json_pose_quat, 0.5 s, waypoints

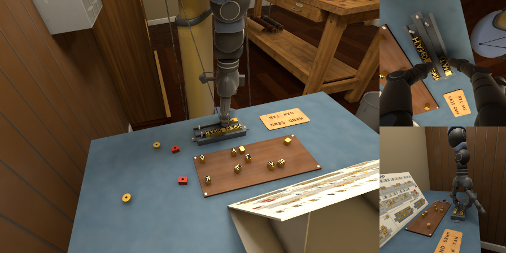R 219 -643 66, 0 0 -100, -15 99 0, 84, tips 0 -33 176, 15 20 178, -15 125 156. Base. Camera 353 -1179 528, -34 65 -68, 92 38 -10
{"arm": {"position": [0.219, -0.643, 0.066], "rotation": [0.000, 0.075, -0.997, -0.002], "gripper": 0.084, "thumb": [0.000, -0.033, 0.176], "index": [0.015, 0.020, 0.178], "middle": [-0.015, 0.125, 0.156]}, "base": [0.000, 0.000, 0.000]}

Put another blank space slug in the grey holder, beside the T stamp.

{"arm": {"position": [0.302, -0.654, 0.083], "rotation": [0.002, -0.140, -0.990, -0.004], "thumb": [0.000, -0.034, 0.178], "index": [0.015, 0.021, 0.177], "middle": [-0.015, 0.127, 0.155]}}
